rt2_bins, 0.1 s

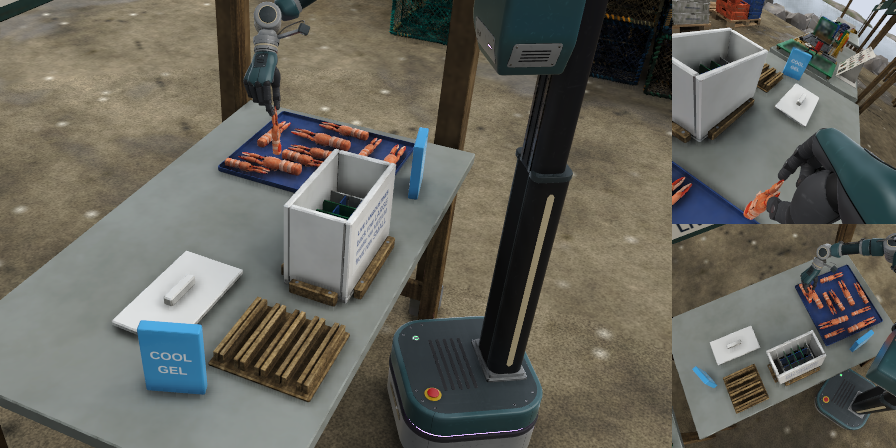R 542 -236 231, -19 11 -98, 42 91 2, 10, tips 15 28 124, 15 64 125, 7 43 70, -10 41 62, -21 40 56. Base. Camera 633 1427 1063, -13 -80 -58, -99 13 4

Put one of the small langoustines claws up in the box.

0 116 140 138 128 127 125 255 128 128 128 128 128 128 128 128 128 128 128 128 128 128 128 128 128 128
